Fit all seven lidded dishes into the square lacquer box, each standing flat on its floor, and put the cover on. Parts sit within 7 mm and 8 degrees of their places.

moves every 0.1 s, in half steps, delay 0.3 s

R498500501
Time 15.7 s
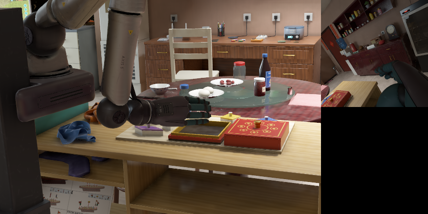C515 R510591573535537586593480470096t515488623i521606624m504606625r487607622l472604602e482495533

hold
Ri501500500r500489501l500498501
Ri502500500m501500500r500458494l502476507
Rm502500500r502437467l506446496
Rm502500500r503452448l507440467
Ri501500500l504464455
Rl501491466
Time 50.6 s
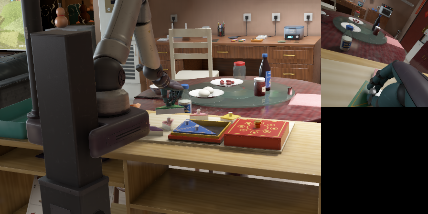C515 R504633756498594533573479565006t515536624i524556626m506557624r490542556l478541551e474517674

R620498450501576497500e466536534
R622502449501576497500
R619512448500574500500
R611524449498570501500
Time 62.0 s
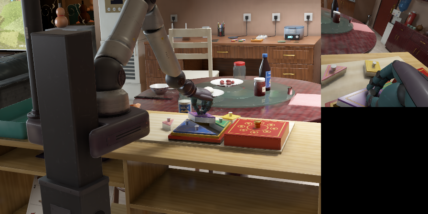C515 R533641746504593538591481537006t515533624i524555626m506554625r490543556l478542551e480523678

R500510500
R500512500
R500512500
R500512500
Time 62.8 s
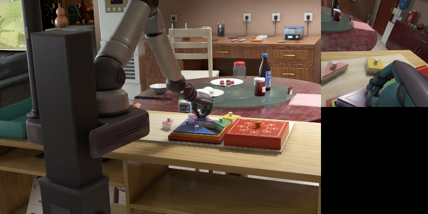C515 R533645746504592538591481537006t515533624i524554626m506554626r490543556l478542551e481527679

hold
hold
hold
hold
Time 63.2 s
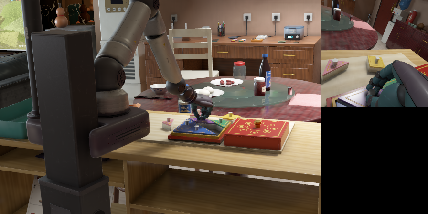C515 R533647747504593538591481537006t515533624i525554626m506554626r490543556l478542551e482528680

R501498497t502509497i498493497m500497498
R501496497t501503499i499498499m500499499
R501492497t500499500i500501500m500501500
R501490497t500497500i500503500m500503500
R501482497t500495500i500505500m500505500
R500474500500502500500t500484500i500520500m500519500r500498504l501498502
R499458513499508498500t500482500i499516500m500520500r500499504l501497503
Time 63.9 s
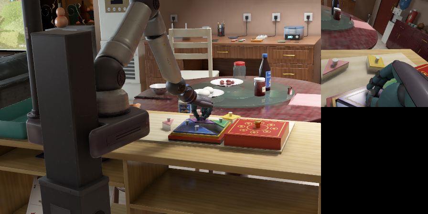C515 R533647747504593538591481537009t515532624i525556626m507555625r490543556l478542551e482528680

R496448526497514499500t500492500i499512499m500513500r500500505l500498506
R496454536497518499500t500501500r500499505
R494470537497518499500i500501500r500499505l500500503
R497490534497518497500r500499503l501500502
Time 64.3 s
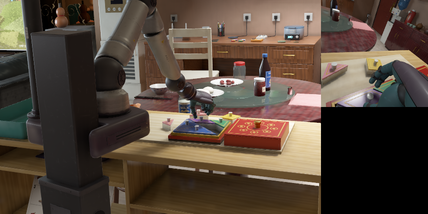C515 R534643747505593537592481535043t515515625i524573626m507574625r490542560l479539554e480526680

R494488542500516496500r500500502e371570550
R494486548502514495500l500500502e423550533
R492484547503514497500l500500501e485518511
R494492537499516498500e532498499
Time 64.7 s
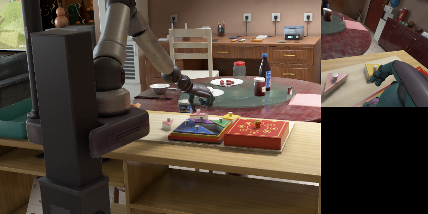C515 R533639753509593535595481526042t516519625i524575626m507575625r490540565l479539558e462529686

R495500545497524499500e561504500
R491504576495536498500e568536513
R489508587493540499500
R489510572494534500500
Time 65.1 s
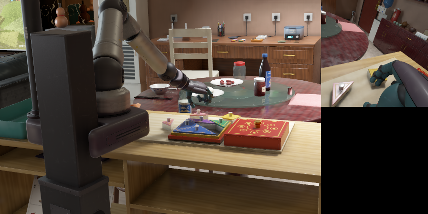C515 R532637761514593534596479518042t516519625i524575626m507575625r490541566l479539559e454534690

R492508542496522502500
R496502517498512501500
hold
hold
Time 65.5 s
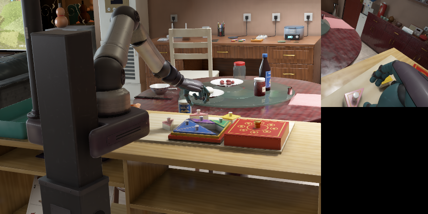C515 R531638774521594528598478500041t516519625i524575626m507575625r490541566l479539559e464541692

hold
hold
R503510507t499505500i500494500m500495500
R506520515
R507536521t500505500i500493500m500495500
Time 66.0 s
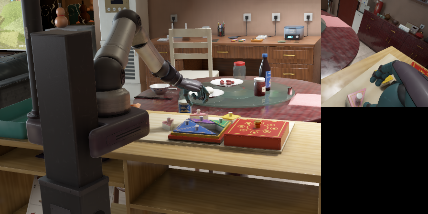C515 R531638775522594527598478497041t516519625i524575626m507575625r490541566l479539559e466544693

R507542523t500505500i500494500m500495500
R505542517t500504500i500494500m500495500
R505536511t500505500i500493500m500494500
R503526503t500505500i500493500m500494500
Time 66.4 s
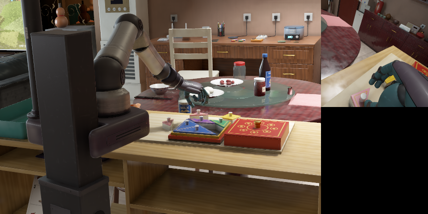C515 R532642778522594527598479497030t515524625i524568626m507570625r490541566l479539559e467548694

R502518499t500505500i500493500m500494500
Rt500505500i500493500m500494500
R499504498t500505500i500493500m500494500
Rt500501500i500498499m500494500
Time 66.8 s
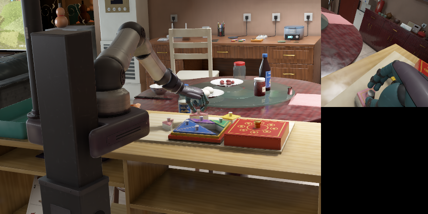C515 R532648780522594527598478497016t515530625i524559626m507562626r490541566l479539559e469555696

R501502497t500503499i499495498m500498499
Rt501508498i498494498m499497498r500500499l500500499
Rt501512496i498492497m499496497r500500497l501500497
Rt501514496i498491497m499494497
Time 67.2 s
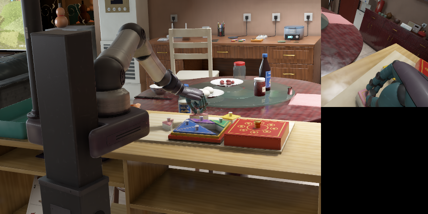C515 R532649780522594527598478497008t515532625i525555626m507557626r490541566l479539559e469556696

Rt501513496r500500497l501501497
Rr500500497
Rl500500498
R500496496r499500497l500500498
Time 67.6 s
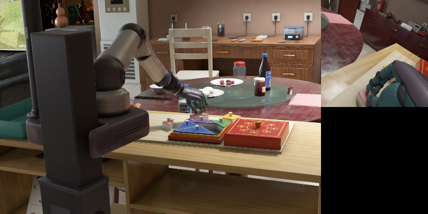C515 R532649780521594527598479497005t515535624i525553626m506556625r491541563l479539557e469557696

R500488496
R502466488502496499500r500501497l500501498
R505436476502488499500e489430483
R512414447502474499500e480388467
R520410413499458498500r500501498l500501499
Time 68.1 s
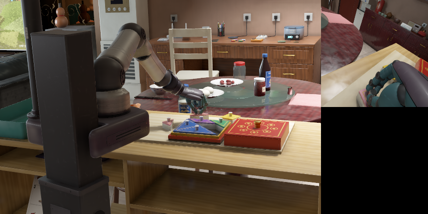C515 R533649780522594527598479497004t514535624i525553626m506556625r490541559l479540553e469556696

R522424393500450500500
R518450403498456501500
R515484422499468503500e419488499
R512500441497478503500e381552526
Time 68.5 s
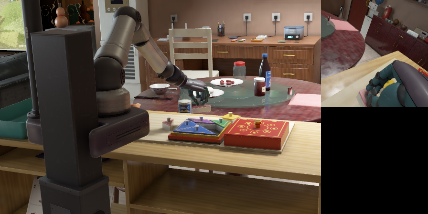C515 R534637772518593530597477512004t514535624i525553626m506556625r490542557l478541552e466541692

R512506445497482503500e349614544
R507492454498482501500e356638539
R506482458502482499500e398618526
R508478466504480498500
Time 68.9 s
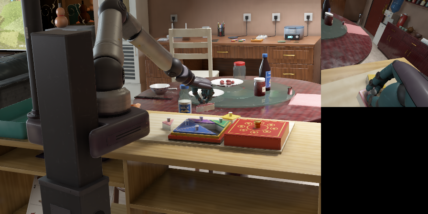C515 R537634760511594533593478530004t514535624i525553626m506556625r490542556l478541551e454535690

R511486454502476499500
R520494418502460499500
R528496380502442499500
R536498353502428499500
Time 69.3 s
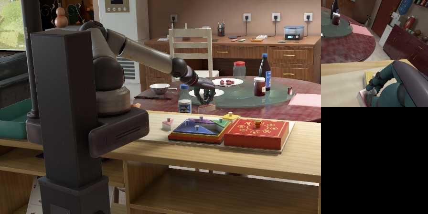C515 R537632753507594533590479539004t514535624i525553626m506556625r490542556l478541551e435553695

R538504343502422499500
R535518346502424499500t503512496r499501500e650542515
R531530361503432501500e650544506
R522532393503450501500e621540499
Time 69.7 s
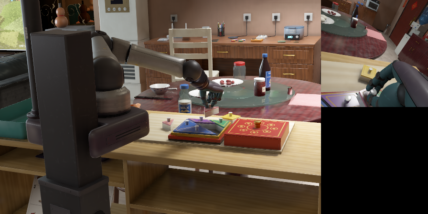C515 R541632736497594533573479565004t514535624i525553626m506556625r490542556l478541551e438562698

R514524429501468502500e583530496
R506514463501482502500
hold
R501502493
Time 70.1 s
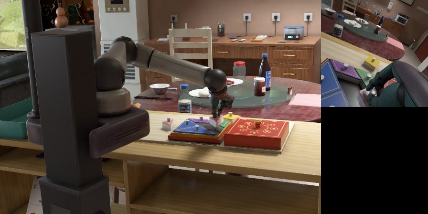C515 R545636715487594531547478586004t515535624i525553626m506556625r490543556l478541551e460569699

hold
hold
hold
R499502498498502501500
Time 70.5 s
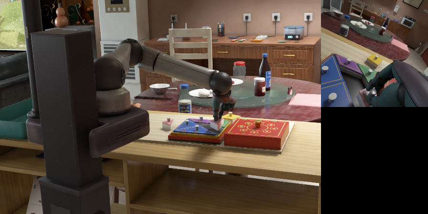C515 R545638712484594531542478588004t515535624i525553626m506556625r490543556l478541551e466571699

R497504499494504500500
R496506500491506499500
R496506500490506498500
R496508500
R497510499
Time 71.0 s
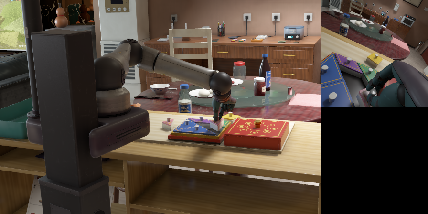C515 R545638712484594529543480588004t515535624i525553626m506556625r490543556l478541551e466571699

R499512498
R501512497
R501512497
R501512497
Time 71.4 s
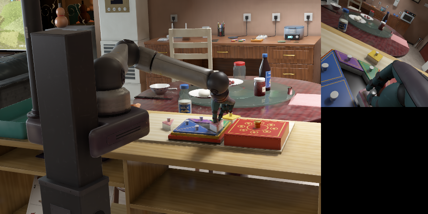C515 R545640712486595526545483588004t515535624i525553626m506556625r490543556l478541551e463571699

R500512496
R500512494
R501512491
R501512491
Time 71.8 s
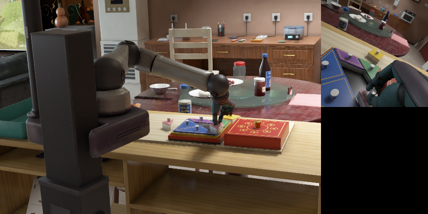C515 R545642712486595526545483588004t515535624i525553626m506556625r490543556l478541551e463573699

R502512490
R501512493
R501512493
R501512493e504512500
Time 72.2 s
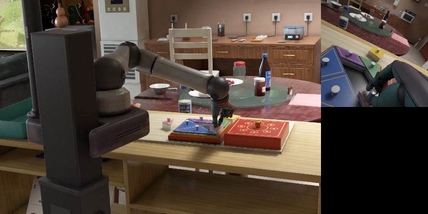C515 R545644712486595526545483588004t515535624i525553626m506556625r490543556l478541551e464574699

R501510493e502514499
R500508496
hold
hold
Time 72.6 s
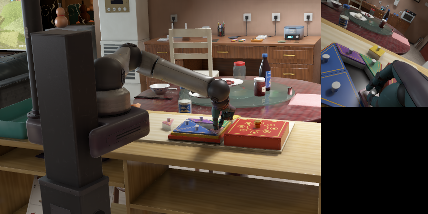C515 R545647711486595526545483588004t515535624i525553626m506556625r490543556l478541551e465575699

hold
R501498497
R501486497
R501470497
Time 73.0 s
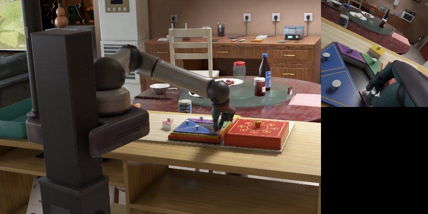C515 R545648711486595526545483588004t515535624i525553626m506556625r490543556l478541551e465576699

R501458497
R499450498
R499450498e496474500
R500452496e493480499
R500466496
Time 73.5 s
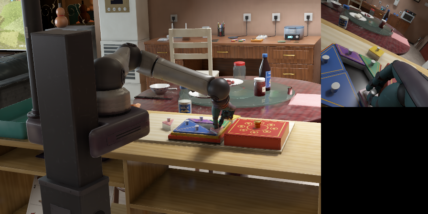C515 R545644711486595526545483588004t515536624i525553626m506556625r490543556l478541551e464574699

R500480496
R499490498
hold
hold
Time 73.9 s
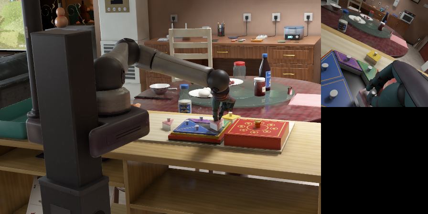C515 R545637710486595526545483588004t515536624i525553626m506556625r490543556l478541551e463570699

hold
R500502500497500499500
R500506504494502496500
R497508508491502495500
R497510508490504496500
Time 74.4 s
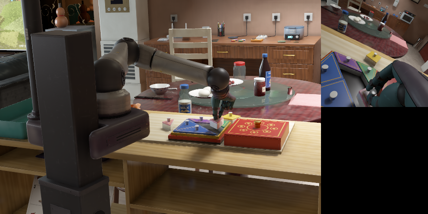C515 R545636710486595526545483588004t515536624i525553626m506556625r490543556l478541551e463570699

R497510508490504496500
R499510507491504495500
R498510505494502496500
R498512501
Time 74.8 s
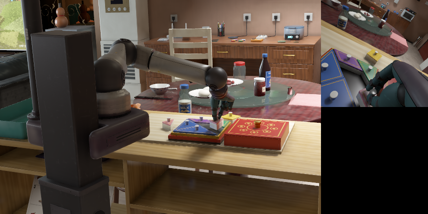C515 R544638712488597522546486588004t515536624i525553626m506556625r490543556l478541551e460571699

R499512498t503511497i497492497m500494497
R499512498
R501512497
R501512497
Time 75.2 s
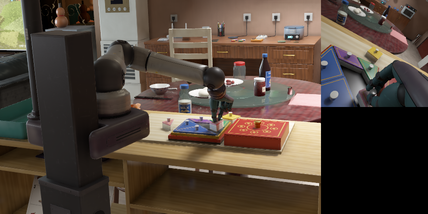C515 R544640713490598518547488588004t515536624i525553626m506556625r490543556l478541551e457572700

R500512496
R501512493
R501512491
R501514491
